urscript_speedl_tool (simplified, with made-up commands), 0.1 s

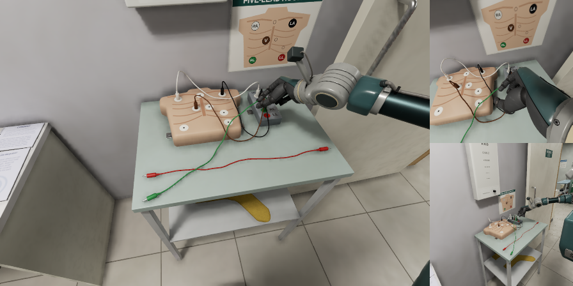R 137 383 483, -65 75 14, 27 5 96, 8, tips 15 30 124, 15 63 125, 6 43 74, -10 41 66, -21 39 59. Base. Head -10 50. Camera 527, 0 77 64, 100 0 0

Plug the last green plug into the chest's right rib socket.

speedl(in_tool([0.098, -0.203, 0.144, 0.33, -0.06, -0.46]), a=5)
rq_move(233)
set_thumb([0.000, 0.000, 0.000])
set_index([0.000, 0.000, 0.000])
set_middle([0.000, 0.000, 0.000])
set_ring([0.000, 0.000, 0.000])
set_little([0.000, 0.000, 0.000])
set_base([0.000, 0.000, 0.00])
set_head([0.00, 0.00])
